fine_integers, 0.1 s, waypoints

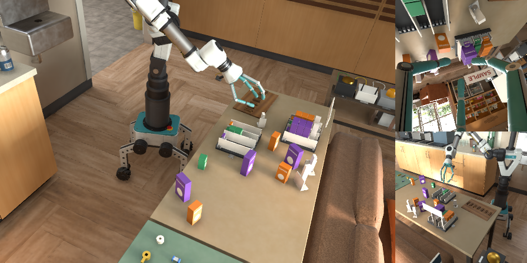R 528 -550 1018, 74 2 -67, 55 56 62, 48, tips 0 -31 200, 26 15 200, -26 15 200. Base. Camera 309 -1765 1781, -1 78 -63, 99 8 8
52776,-54954,101823,10975,20946,5057,4807,0,-3070,19973,2632,1519,19972,-2625,1495,19965,0,0,0

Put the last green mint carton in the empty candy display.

54247,-55517,103578,2454,23242,3362,4788,0,-3076,19970,2634,1481,19965,-2636,1493,19959,0,37,2
